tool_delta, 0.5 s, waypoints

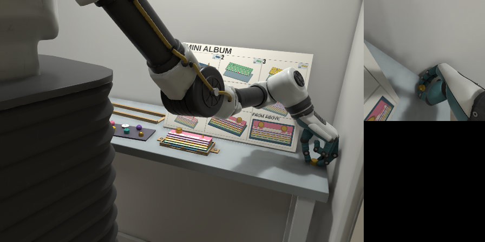R 375 374 723, 0 100 0, 93 0 -38, 14, tips 15 29 124, 24 58 125, 6 58 125, -10 40 62, -21 39 56. Base. Camera 390, 2 36 93, 100 -4 0

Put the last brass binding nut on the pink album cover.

R500500473500500485486t501509498i499495499m500495499r500501496l500500497 B500500500
